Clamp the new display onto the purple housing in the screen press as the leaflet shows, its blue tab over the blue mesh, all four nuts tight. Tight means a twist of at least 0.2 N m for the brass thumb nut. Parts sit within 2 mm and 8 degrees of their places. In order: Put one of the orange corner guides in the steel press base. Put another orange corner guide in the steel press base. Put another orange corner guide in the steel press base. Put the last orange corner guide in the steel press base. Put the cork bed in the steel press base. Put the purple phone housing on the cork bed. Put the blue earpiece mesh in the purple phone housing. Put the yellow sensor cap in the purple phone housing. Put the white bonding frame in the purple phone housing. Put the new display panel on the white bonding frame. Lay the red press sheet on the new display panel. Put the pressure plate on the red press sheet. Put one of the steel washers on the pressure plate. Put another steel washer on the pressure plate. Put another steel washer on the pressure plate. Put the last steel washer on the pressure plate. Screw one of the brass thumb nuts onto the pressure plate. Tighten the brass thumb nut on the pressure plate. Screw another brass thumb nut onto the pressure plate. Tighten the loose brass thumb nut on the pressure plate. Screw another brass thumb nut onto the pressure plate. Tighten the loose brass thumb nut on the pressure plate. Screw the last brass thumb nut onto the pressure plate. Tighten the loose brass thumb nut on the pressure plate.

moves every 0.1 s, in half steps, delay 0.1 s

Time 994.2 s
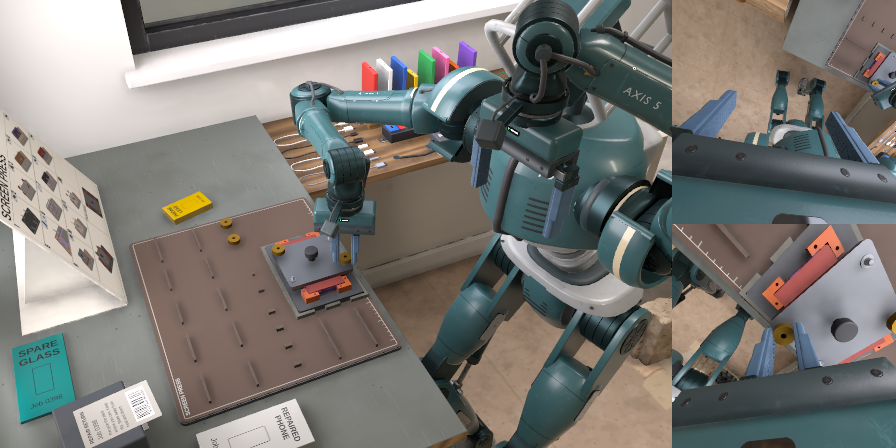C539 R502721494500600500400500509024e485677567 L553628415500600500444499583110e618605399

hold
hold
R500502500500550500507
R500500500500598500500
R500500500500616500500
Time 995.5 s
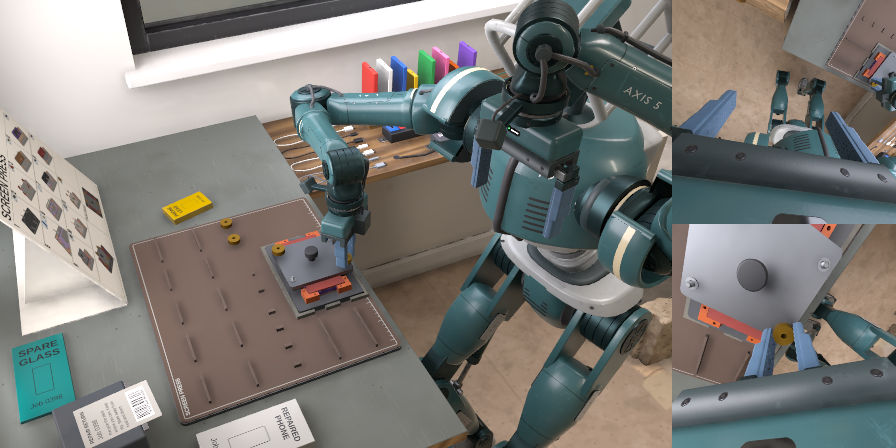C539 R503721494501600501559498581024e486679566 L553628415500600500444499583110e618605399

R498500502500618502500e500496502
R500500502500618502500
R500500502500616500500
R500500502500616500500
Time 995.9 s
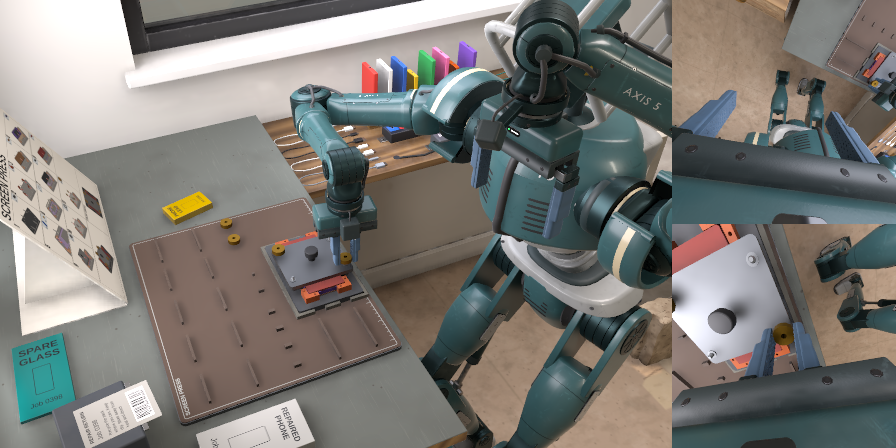C539 R502721494501600500600499505024e486679566 L552628415500600500444499583110e618605399

R500500502500618500500
R500500502500616500500
R500500502500616500500
R500500502500616500500e500496500
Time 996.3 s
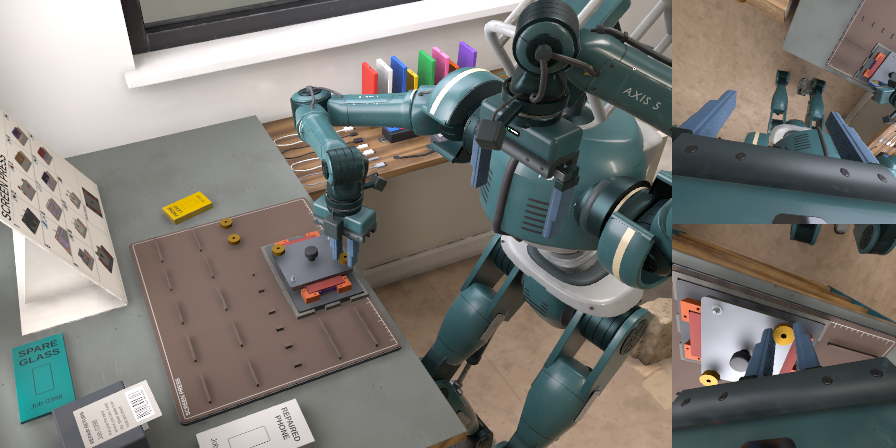C539 R502721494501600500568499426024e486680567 L552628415500600500444499583110e618605399

R500500502500616500500
R500500500500616500500
R502500500500616500500
R502500500500616500500
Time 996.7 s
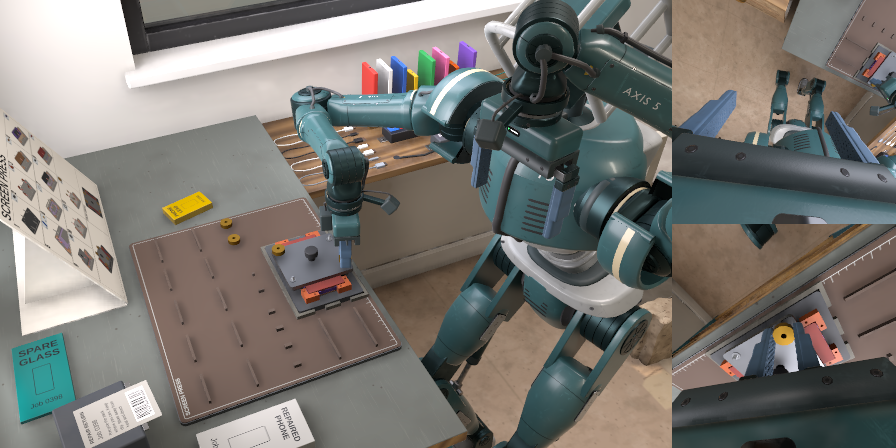C539 R502721494501600500486500401024e486680566 L552628415500600500444499583110e618606399

R500500500500616500500
R500500500500616500500
R500500500500608500500
R500500500500568500500
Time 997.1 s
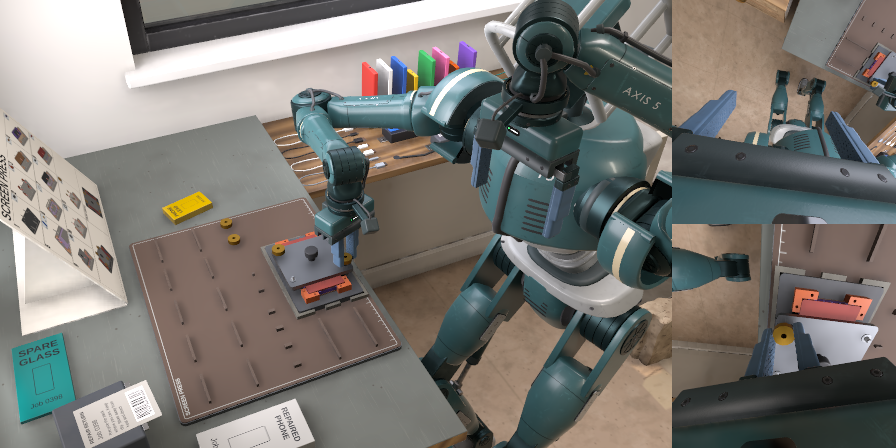C539 R502721494500600500416500445024e486681566 L552628415500600500444500583110e618606399

R500500500500524500500
hold
hold
R500502500500452500510e500490500
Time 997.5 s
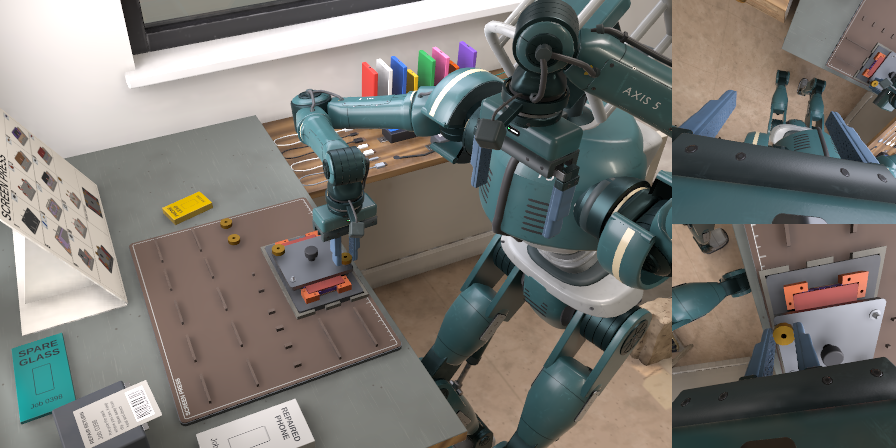C539 R502721494500600500411500455024e486681566 L552628415500600500444500583110e618606399

R500502498500402500508
R500500498500384500500
R500500500500382500500
R500500500500382500500
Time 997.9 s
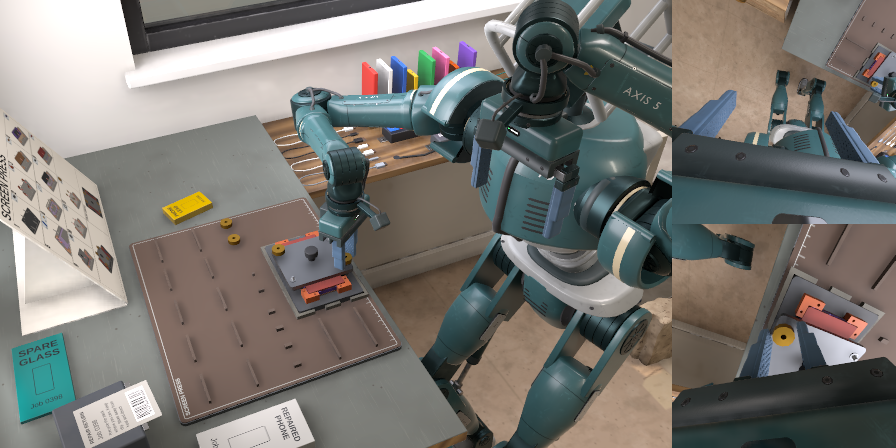C539 R502721494500600500471500404032e486680566 L552628415500600500444499583110e618605399

R500500500500380500500
R500500500502380500500
R500500500500382500500
R500500500500382500500
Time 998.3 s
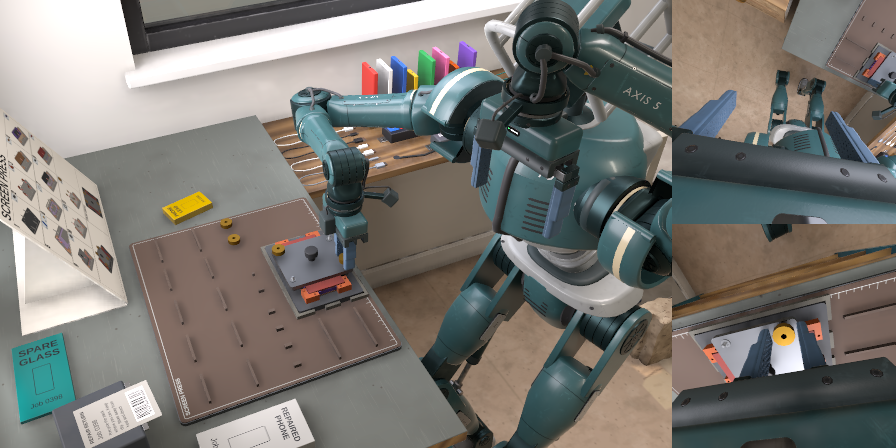C539 R502721494501600500557500417032e486680566 L552628415500600500444499583110e618605399

R500500502500382500500e500490502
R500500500500382500500
R500500500500382500500
R500500500500382500500
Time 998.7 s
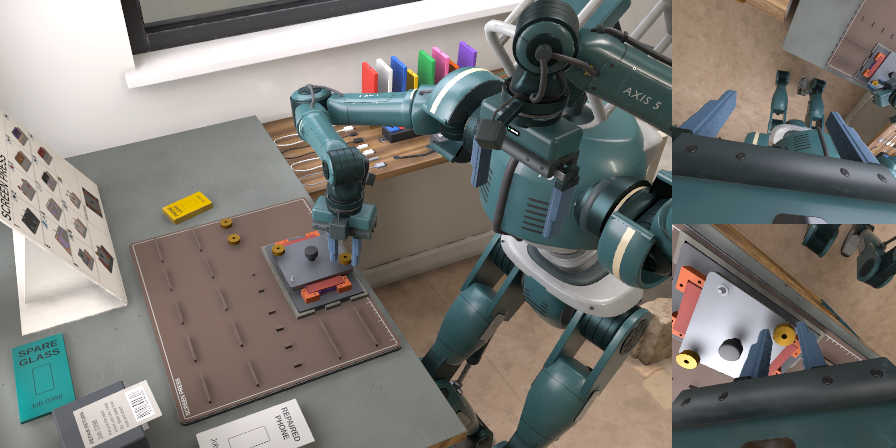C539 R502721494501600500600499492032e486679566 L552628415500600500444499583110e618605399

R500500500500382500500
R500500500500382500500
R500500500502382500500
R500500500502380500500
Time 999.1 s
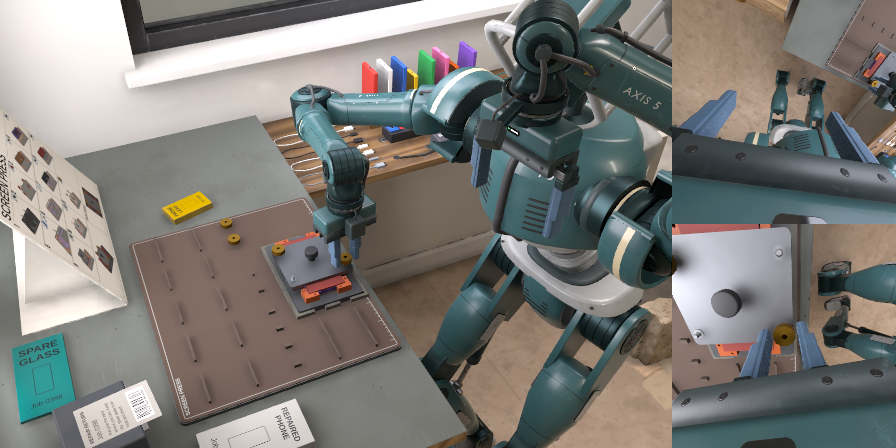C539 R502721494500600501568499573032e486679566 L552628415500600500444500583110e618605399

R500500500500382500500e500492502
R500500500500384498500
R500500500500382500500
R500500500500382500500
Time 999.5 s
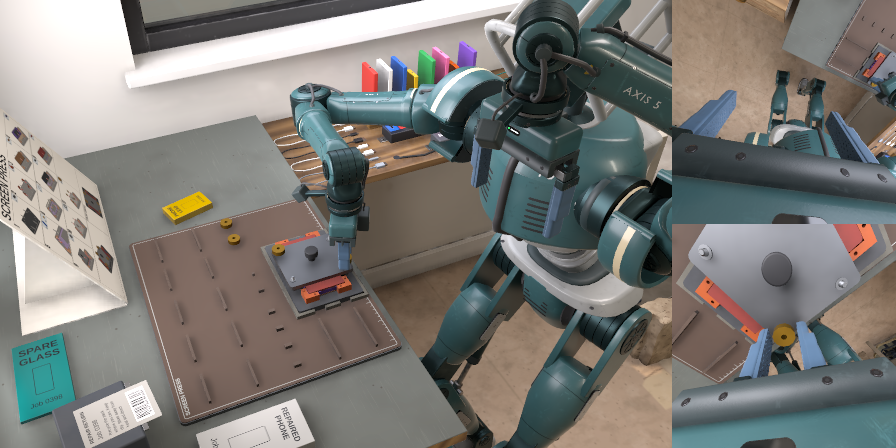C539 R502722494500600501486500599032e485678566 L552628415500600500444500583110e618605399

R500500500500382500500
R500500500500382500500
R500500500500380500500
R500500500500380500500e500494500
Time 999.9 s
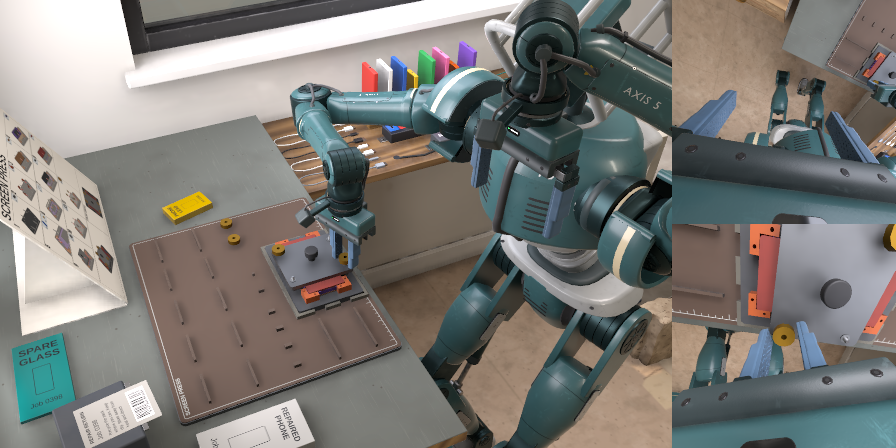C539 R502722494500600500414500551032e486678567 L552628415500600500444499583110e618605399

R500500500502390500500
R500500500502432500500
R500500500500476500500
hold
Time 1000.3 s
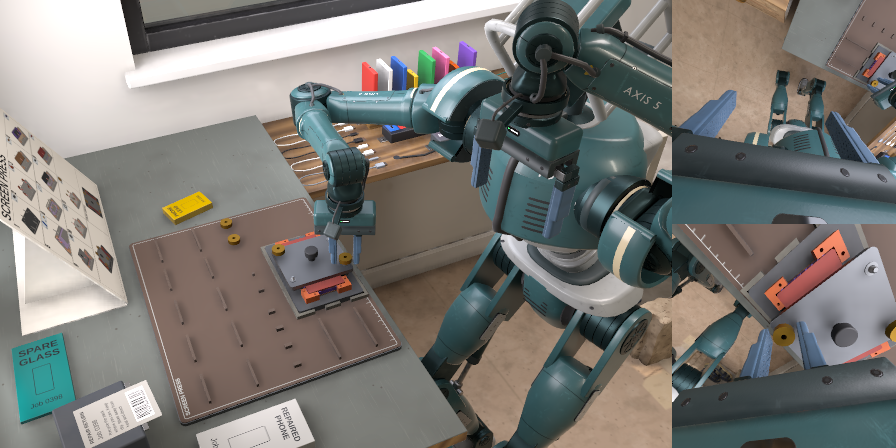C539 R502722494501600501400501501032e485677566 L552628415500600500444499583110e618605399

hold
R500500500500550500489
R500500500500598500500
R500500500500614500500
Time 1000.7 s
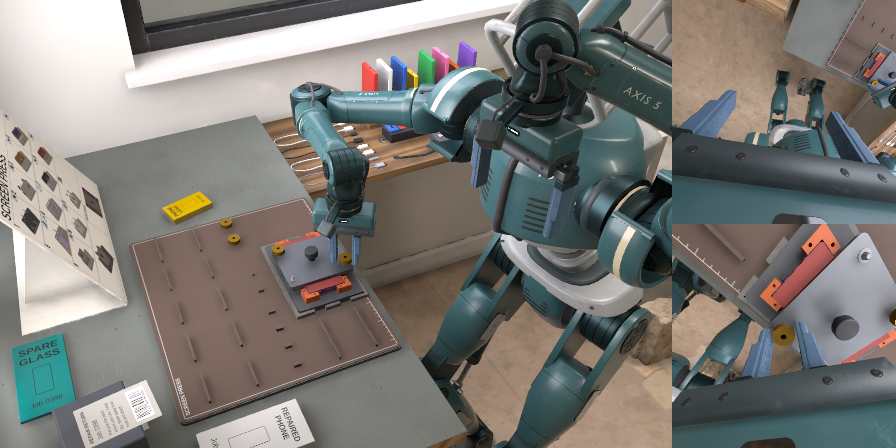C539 R502721494501600501407500536024e486678567 L552628415500600500444499583110e618605399

R500500500500616500500e500498498
R500500500500618500500
R500500500500618500500
R500500500500616500500
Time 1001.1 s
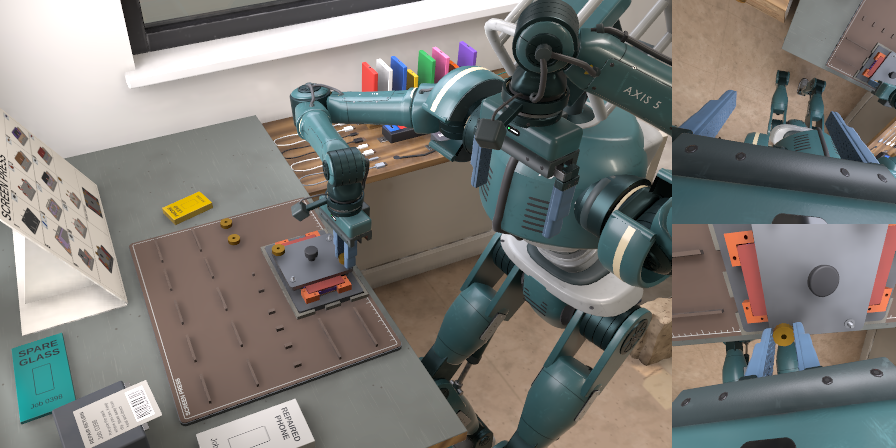C539 R502722494501600501468499595024e486678566 L552628415500600500444500583110e618605399

R500500500500616500500
R500500500500618502500e498496500
R500500500500618502500
R500500500500616500500
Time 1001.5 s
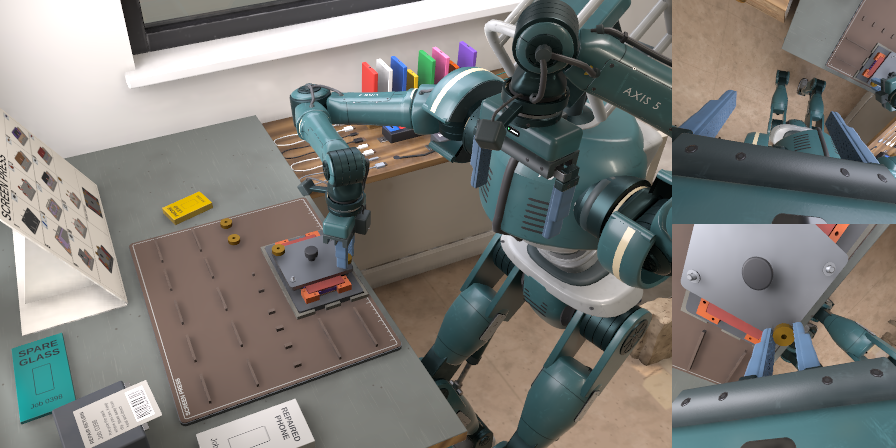C539 R502722494500600501553499585024e485678566 L552628415500600500444499583110e618606399

R500500500500616500500
R500500500500616500500
R500500500500618502500
R500500500500618502500
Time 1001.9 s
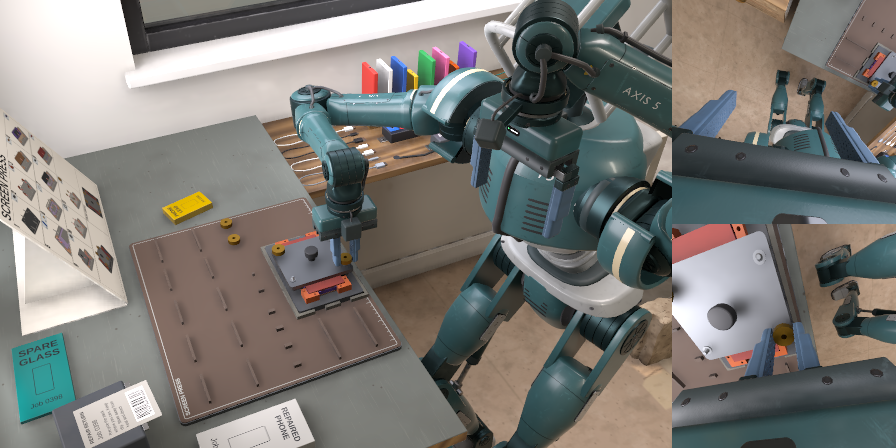C539 R502722494501600501599499513024e485679566 L552628415500600500444500583110e618606399

R500500500500616500500
R500500500500616500500
R500500500500616502500e500496502
R500500500500616502500
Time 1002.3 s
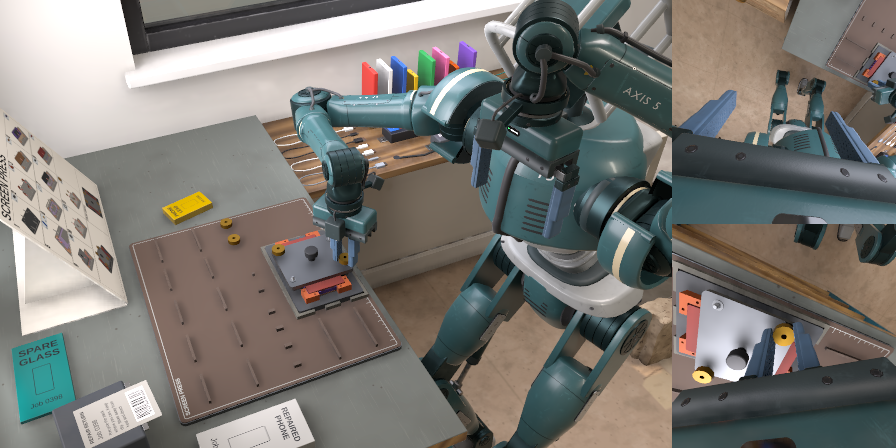C539 R502722494501600501573500432024e486680566 L552628415500600500444499583110e618605399

R500500500500616500500
R500500500500616500500
R500500500500616500500
R500500500500618500500
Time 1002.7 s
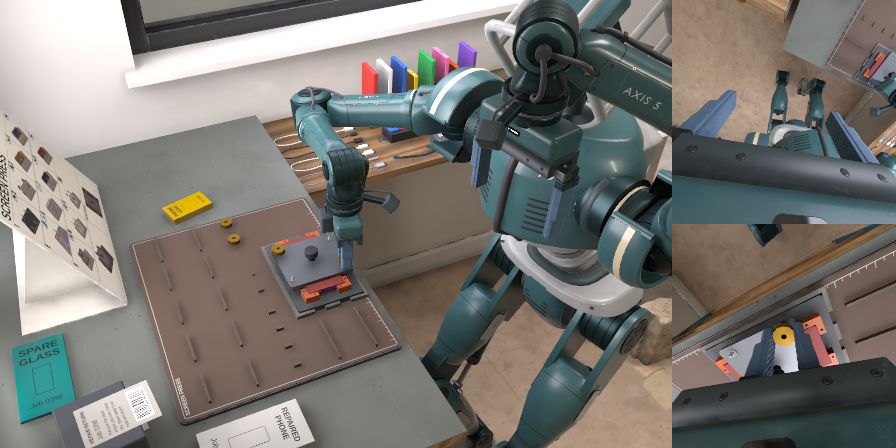C539 R502722494501600501495501400024e486680566 L552628415500600500444499583110e618605399

R500500500500618502500
R500500500500616502500
R500500500500608500500e500498502
R500500500500568500500
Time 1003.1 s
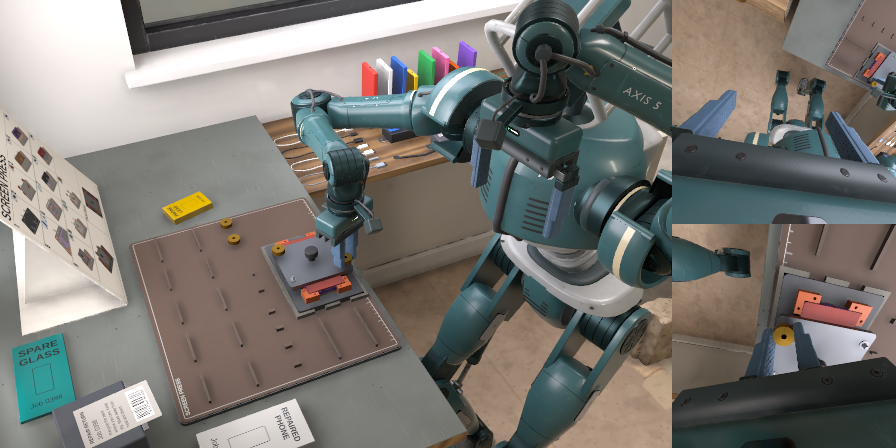C539 R502722494501600501421501439024e486681566 L552628415500600500444500583110e618605399

hold
R500500500500504500500
hold
hold
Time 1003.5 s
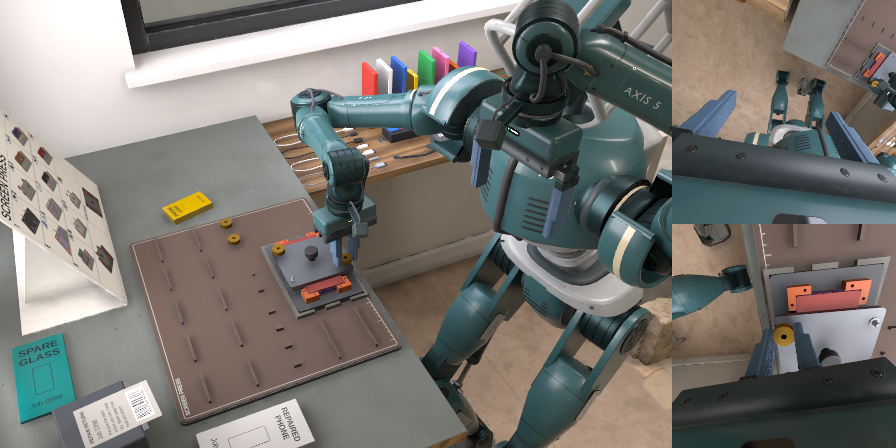C539 R502722494501600501415501448024e486681566 L552628415500600500444500583110e618605399

R500500500500492500510
R500500500500450500508
R500500500500406500500
R500500500500388500500
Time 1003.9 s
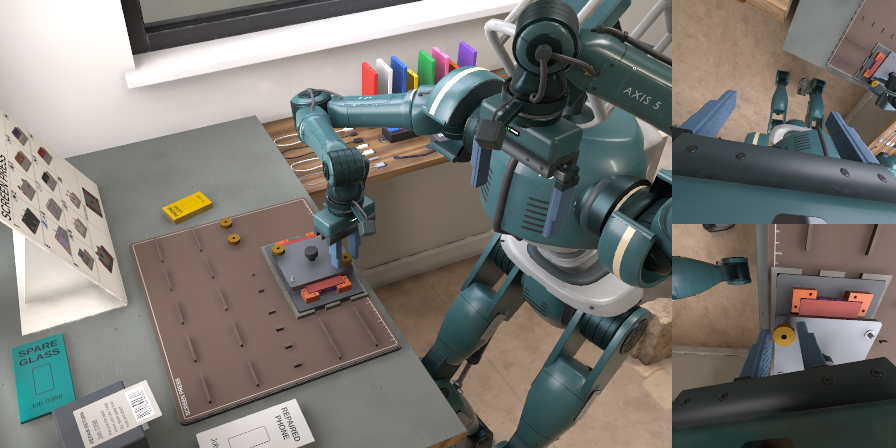C539 R502722494501600501439501421032e486681566 L552628415500600500444499583110e618605399

R500500500500384500500
R500500500500382500500
R500500500500384500500
R500500500500384500500e498488502
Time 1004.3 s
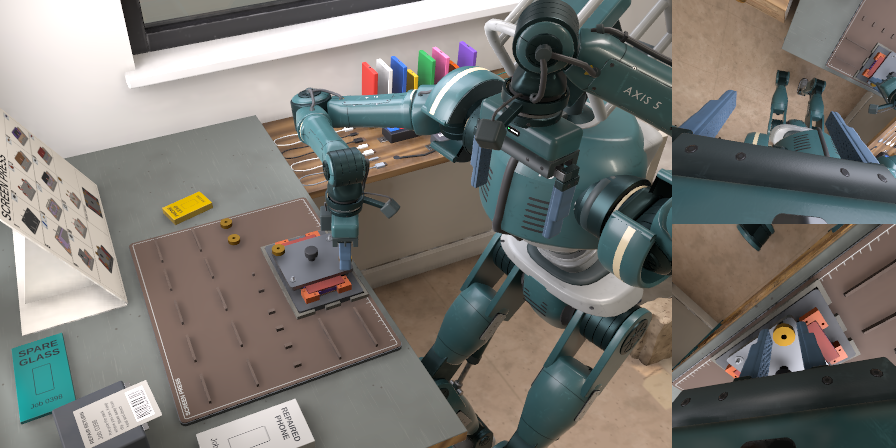C539 R502722494501600501521500402032e486681566 L552628415500600500444499583110e618605399

R500500500500384498500
R500498500500384498500
R500500500500384500500
R500500500500382500500
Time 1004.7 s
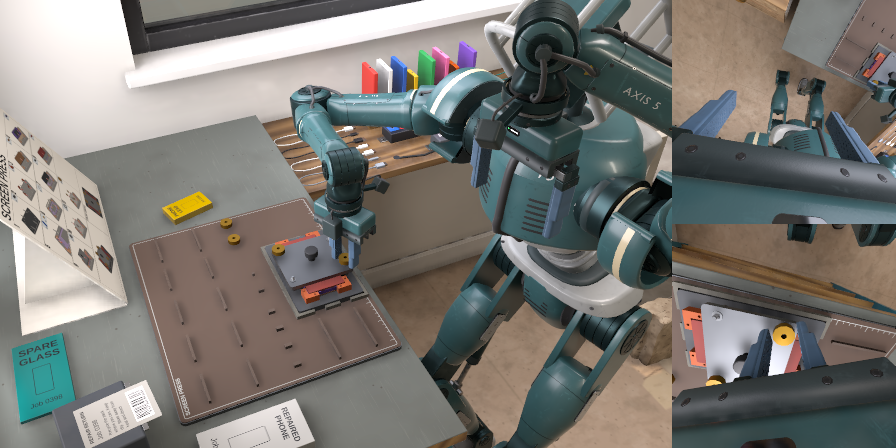C539 R502722494501600501589499454032e486679566 L552628415500600500444499583110e618605399

R500500500500384500500
R500500500500384500500
R500500500500384500500
R500500500500384500500
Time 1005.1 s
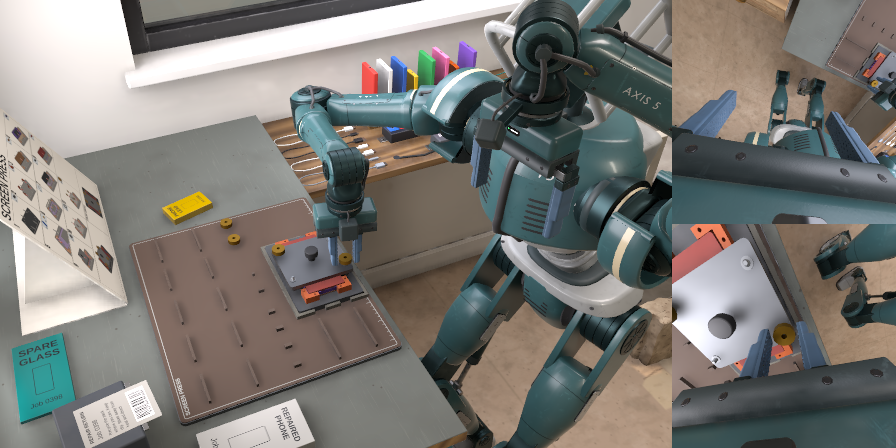C539 R502722494501600501592499539032e485679566 L552628415500600500444500583110e618605399

R500500500500382500500e500492502
R500500500500384500500
R500500500500384500500
R500500500500384500500
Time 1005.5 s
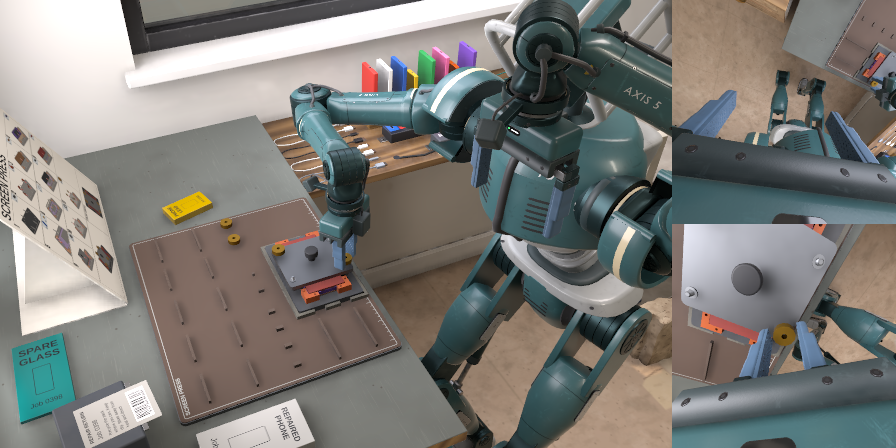C539 R502722494500600500528499596032e485678566 L552628415500600500444499583110e618605399

R500500500502384500500
R500500500502382500500
R500500500500384500500
R500500500500384500500e500492504
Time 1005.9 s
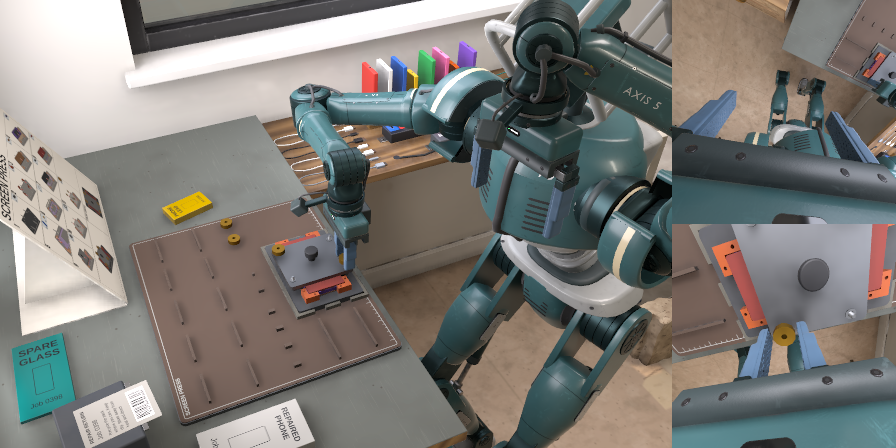C539 R502722494500600500444500583032e485678566 L552628415500600500444499583110e618605399

R500500500500384500500
R500500500500384500500
R500500500502390500500
R500500500502432500500
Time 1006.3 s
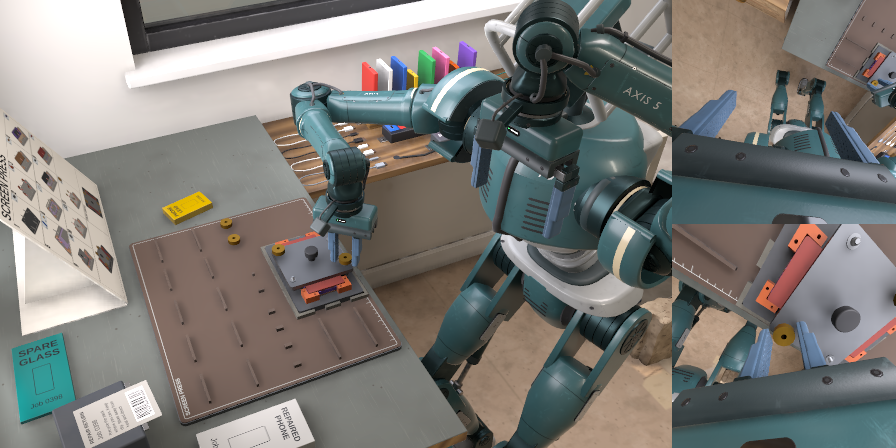C539 R502722494500600500401500511032e485677567 L552628415500600500444500583110e618605399

R500500500500476500500
hold
hold
R500500500500550500489
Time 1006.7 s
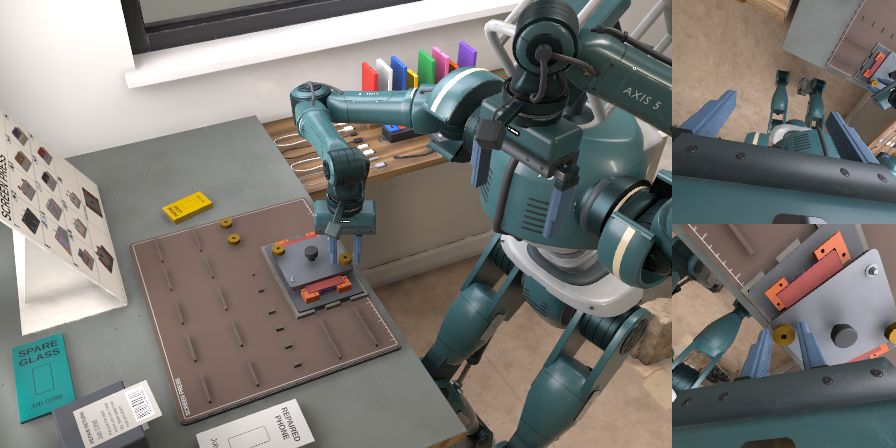C539 R502722494500600500400500501032e485677567 L552628415500600500444500583110e618605399

R500500500500598498500
R500500500500616498500
R500500500500618500500e500498500
R500500500500616500500
